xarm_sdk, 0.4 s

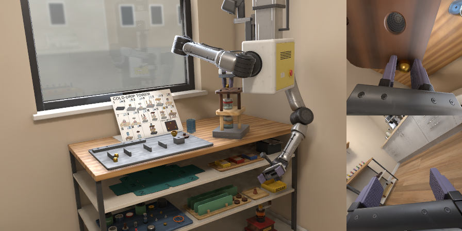R -97 238 682, -7 100 5, 85 8 -52, 94. L 286 -55 1089, 0 0 -100, 99 10 0, 31. Base. Camera -706 1717 1344, 62 -76 -21, -78 -62 -6
right.set_servo_cartesian([-97.4, 237.9, 681.5, -84.7, -58.4, -0.7])
right.set_gripper_position(850)
left.set_servo_cartesian([286.2, -54.8, 1088.7, 179.9, 0.0, 96.0])
left.set_gripper_position(277)
base.move(0.0, 0.0, 0.0)

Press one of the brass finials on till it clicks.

right.set_servo_cartesian([-97.5, 237.8, 681.6, -84.7, -58.4, -0.6])
left.set_servo_cartesian([286.2, -54.8, 1092.7, 179.9, 0.0, 96.0])
left.set_gripper_position(259)
